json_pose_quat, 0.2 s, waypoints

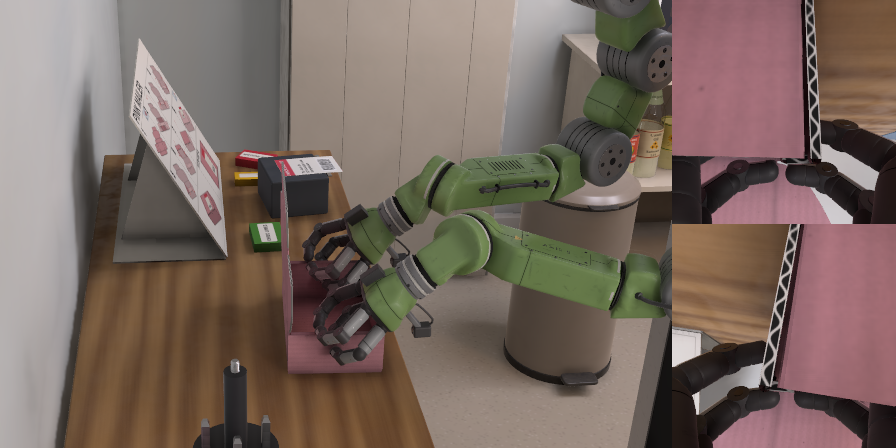R 541 -109 50, 79 -7 -61, -4 98 -17, 13, tips 18 -16 133, 18 12 127, -18 15 128, -18 -11 128. L 548 94 51, 79 -3 -62, 4 100 0, 13, tips 18 17 130, 18 -12 130, -18 -11 129, -18 9 128. Base. Camera 726 1344 866, -14 -88 -45, -99 14 3
{"right": {"position": [0.541, -0.109, 0.050], "rotation": [0.436, -0.055, 0.895, -0.069], "gripper": 0.013, "thumb": [0.018, -0.016, 0.133], "index": [0.018, 0.012, 0.127], "middle": [-0.018, 0.015, 0.128], "ring": [-0.018, -0.011, 0.128]}, "left": {"position": [0.548, 0.094, 0.051], "rotation": [0.437, 0.019, 0.899, -0.010], "gripper": 0.013, "thumb": [0.018, 0.017, 0.130], "index": [0.018, -0.012, 0.130], "middle": [-0.018, -0.011, 0.129], "ring": [-0.018, 0.009, 0.128]}, "base": [0.000, 0.000, 0.000]}

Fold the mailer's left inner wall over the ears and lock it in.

{"right": {"gripper": 0.034, "thumb": [0.018, -0.026, 0.132], "index": [0.018, 0.027, 0.130], "middle": [-0.018, 0.027, 0.131], "ring": [-0.018, -0.028, 0.131]}, "left": {"position": [0.549, 0.093, 0.052], "rotation": [0.438, 0.019, 0.899, -0.010], "gripper": 0.034, "thumb": [0.018, 0.027, 0.131], "index": [0.018, -0.025, 0.131], "middle": [-0.018, -0.025, 0.130], "ring": [-0.018, 0.029, 0.131]}}
